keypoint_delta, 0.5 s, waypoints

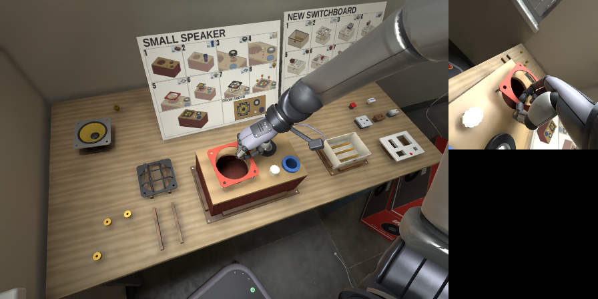R 104 481 274, 1 100 -1, -95 0 -31, 0, tips 14 29 91, 16 44 92, 5 38 54, -9 36 48. Base. Camera 630, 8 85 52, 100 -9 0

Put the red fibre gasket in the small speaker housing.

R497504509511499479510500482t502504498i501495496m500500500r500500500 B500500500
